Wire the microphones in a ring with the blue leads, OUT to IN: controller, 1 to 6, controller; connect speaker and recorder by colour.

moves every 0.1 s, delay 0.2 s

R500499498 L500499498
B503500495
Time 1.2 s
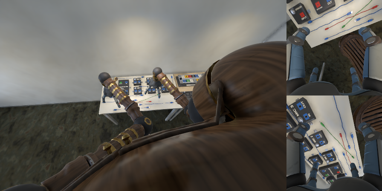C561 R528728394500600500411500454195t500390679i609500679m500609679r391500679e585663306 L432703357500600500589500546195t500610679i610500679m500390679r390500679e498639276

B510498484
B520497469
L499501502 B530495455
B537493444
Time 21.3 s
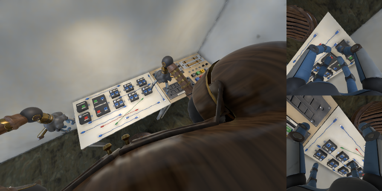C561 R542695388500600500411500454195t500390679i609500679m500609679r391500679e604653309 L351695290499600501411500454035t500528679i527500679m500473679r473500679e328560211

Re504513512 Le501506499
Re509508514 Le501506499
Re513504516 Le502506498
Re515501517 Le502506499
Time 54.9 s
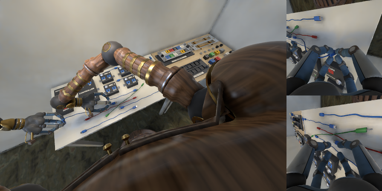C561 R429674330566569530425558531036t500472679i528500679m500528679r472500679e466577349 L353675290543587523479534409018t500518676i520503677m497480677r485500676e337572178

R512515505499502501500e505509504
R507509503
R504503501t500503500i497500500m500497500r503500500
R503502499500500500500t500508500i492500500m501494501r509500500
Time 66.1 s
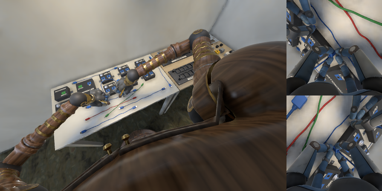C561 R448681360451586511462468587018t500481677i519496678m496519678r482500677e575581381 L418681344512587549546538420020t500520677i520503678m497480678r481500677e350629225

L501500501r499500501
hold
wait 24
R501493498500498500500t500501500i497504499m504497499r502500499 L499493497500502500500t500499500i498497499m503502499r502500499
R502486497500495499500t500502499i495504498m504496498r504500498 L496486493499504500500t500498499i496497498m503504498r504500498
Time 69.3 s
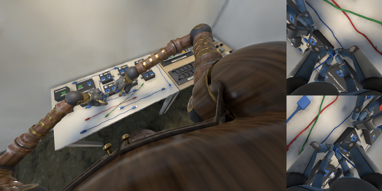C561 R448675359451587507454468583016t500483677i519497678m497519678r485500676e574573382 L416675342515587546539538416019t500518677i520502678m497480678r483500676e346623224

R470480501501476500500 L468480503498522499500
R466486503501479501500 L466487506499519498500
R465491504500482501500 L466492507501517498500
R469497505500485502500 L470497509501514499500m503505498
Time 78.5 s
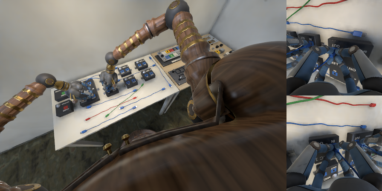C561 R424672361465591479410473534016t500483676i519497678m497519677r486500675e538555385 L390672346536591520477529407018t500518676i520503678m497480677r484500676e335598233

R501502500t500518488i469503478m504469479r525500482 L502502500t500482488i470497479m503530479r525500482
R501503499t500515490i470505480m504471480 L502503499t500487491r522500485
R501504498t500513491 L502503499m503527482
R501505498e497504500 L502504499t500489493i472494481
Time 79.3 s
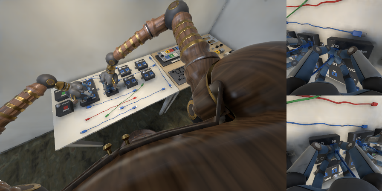C561 R424674362465591480410473534006t500489673i516494675m495515675r489500673e538555386 L390673346535591520477529407006t500510672i517506675m496485675r490500672e335598233

R500509497 L503508499
R500509497i472506481m505473481r522500484 L502508499
R500510497 L502508499
R499510497 L502508499
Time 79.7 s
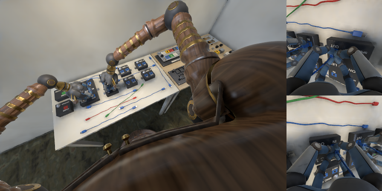C561 R424674362465591480410473534005t500490673i516494675m495515675r490500673e537555386 L389674347535591520477529407006t500510672i517505675m496485675r490500672e335598233

Li472493481r520502486
Li472492481
hold
hold
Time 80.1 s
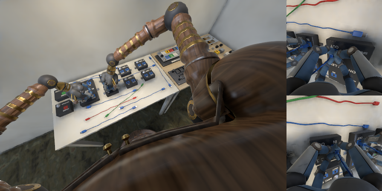C561 R423675363464591480410473534004t500490672i515493674m495514674r490500672e537556386 L389675347535591520477529407005t500510672i517505675m496485675r490499672e335599233

Lr520503486
hold
hold
Lm505525483
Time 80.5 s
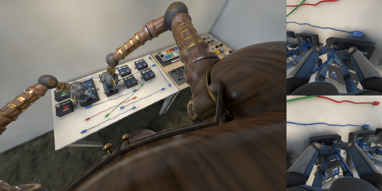C561 R423675363465591480410473534004t500491672i514493674m495514674r490500672e537556386 L389675347535591520477530407005t500510672i517505675m496485675r490499672e335599233

Lr520504486
Li472491481
hold
hold
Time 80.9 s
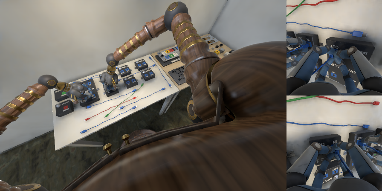C561 R423675363465591480410473534004t500491672i514493674m495514674r490500672e537556386 L389675347535591520477530407005t500510672i517505675m496485675r490499672e335599233

hold
hold
Lr520505486
hold
hold
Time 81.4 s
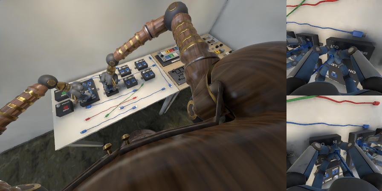C561 R423675363465591480410473534004t500491672i514493674m495514674r490500672e537556386 L389675347535591520477530407005t500510672i517505675m496485675r490499672e335599233

R498507496 Li472490481
R498508495
R498509495
R498511495 Lr520506486
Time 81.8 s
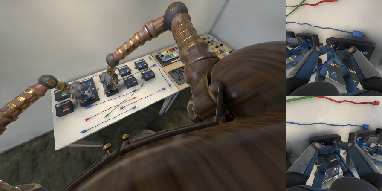C561 R423675363465591480410473534004t500491672i514493674m495514674r490500672e537556386 L389675347535591520477530407005t500510672i517505675m496485675r490500672e335599233

R498512495
R499512495m505474482
R499512495
Ri474508483 Lm506525484
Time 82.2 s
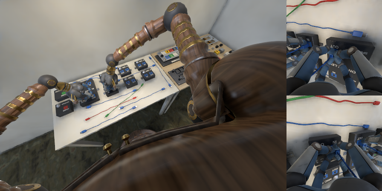C561 R423675362465591480410472534003t500491672i514492674m495514674r490501672e536557386 L389675347535591520477530407005t500510672i517505675m496485675r490500672e335599233

hold
Li472489481r520507486
hold
R499507496 L502506499
R499505496 L502504499
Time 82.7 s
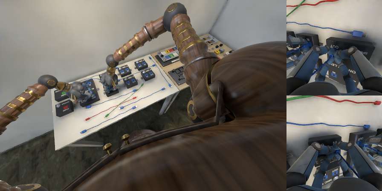C561 R423676362465592481410473534003t500491672i514492674m495514674r490501672e536557386 L389675347535591520477530407005t500510672i517505675m496485675r490500672e335599233

R499503496 L502503499
R500501496r522499485 L502501499
R500500496t500506496i484504490m503483490r514500491 L502500498t500494496i482493489m504515491r513504492
R500502497t500501499i497501498m501497498r503500498 L501501498t500499500i497499499m501503499r502501499
R501503497t500499500i501500500m500501500r499500500 L500502498t500501500i501500500m500499500r499500500
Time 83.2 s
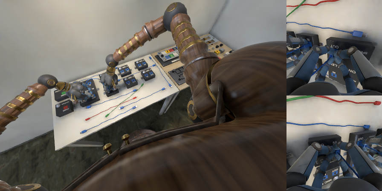C561 R423676362465592480410473534003t500491672i514492674m495514674r489501673e536556385 L390675346535591520477529407005t500510672i517505675m496485675r490500672e335598233

Rt500499500i502501500m500501500 L500503498t500501500i501500500m500499500r498500500
Rt500498500i502501500m501501500r498500500 Lt500502499i501500499m501499499
Ri502501500m501500499 Lm501500499
Rt500498500
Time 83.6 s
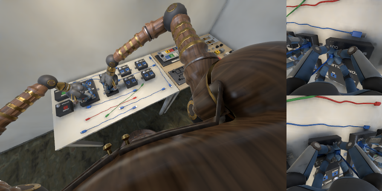C561 R423676361465592480410473534008t500489672i515491674m493517675r488501673e537557385 L390675346535591520477529407010t500512673i519506676m495482676r488499673e335599233

Ri502500500m502500499 Li501499500
Ri501500500
Rt500498501m502499499
Ri499500500 Lm501501499
R501499499i499500500 L502498499
R501495499 L502494499
R502487499t500495502i502500500m502501500r497500501e499491499 L501486499499500501500t500502500i502500500m502499499r497500500
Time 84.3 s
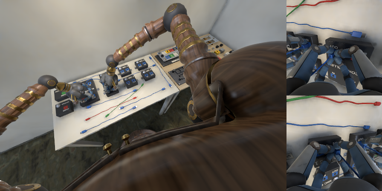C561 R423677361465592480410473534010t500488671i518492674m494518675r487501672e537557385 L390676346535591520477529407012t500513672i520505675m496481675r487500672e335599232

R502475499501500499500t500497501r497500500e498481498 L501474499499500502500i501500500e496483509
R502461499503500496500t500499500m502501500e496472497 L502461500498501504500m502498499e494471513
R501448500505500493500t500498501i502502501m501502501r497500501e491460494 L502449500496501508500t500506503i503498502m501496502r494500503e493459520
R502442500506499491500t500493504i505505503m502505503r493500504e487454490 L503443499495501510500t500509505i504497503m502494504r491500505e494452525
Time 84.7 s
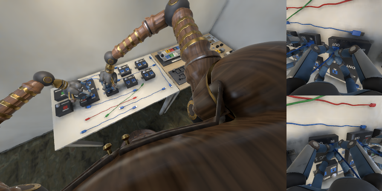C561 R424668361467592481410474534015t500484673i519492674m496519675r485501673e537551385 L390667346533592519476527407014t500515672i521505675m497481674r485500672e334595233

R503440500506499489500t500491504i506506503m503506503r491500504e486457488 L502442496494502510500t500509505i505496503m502494504r491500505e497450523
R507446498507499487500t500492504i506505503m503506503r492499504e489474491 L501449488495504507500t500507503r493500503e499459512
R516459496509497484500t500495503i504503502r494499503e489489495 L500466473497506503500t500504502i503498501m501497501r495500502e496477490
R526475493511496480500t500497502i503502501m501503501e484500497 L497486461499509499500e495497469
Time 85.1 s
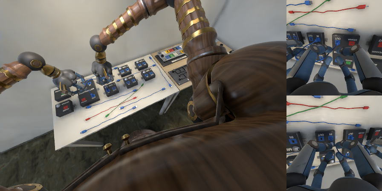C561 R425644361480597490406484531027t500477676i524497677m498524677r477501676e533531381 L390643344520597511470517406029t500524677i525501678m499475678r477499677e331575241

R534489490512496477500t500498501r498500501e479509499 L492506454501511495500e496515454
R538500489512496476500e472506496 L488523456501512492500t500501500e499528451
R539507491512495475500e464499492 L486535468502511492500e502534460
R537515493512495476500e462512494 L487537480502509494500
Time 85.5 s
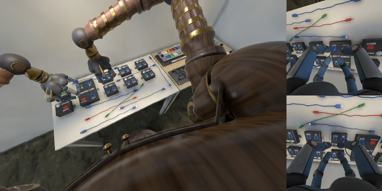C561 R438635359510599506404508525035t500473679i527500678m500527679r473500679e528528379 L387640327524597508458518411035t500527679i527500679m500473679r473499678e329570228

R534528496511496477500e462528497 L492528489501506497500
R531541499509497478500e459534496 L496516495500503499500
R528551501509497480500e456538493 L499506498
R524553502508497482500e458542491
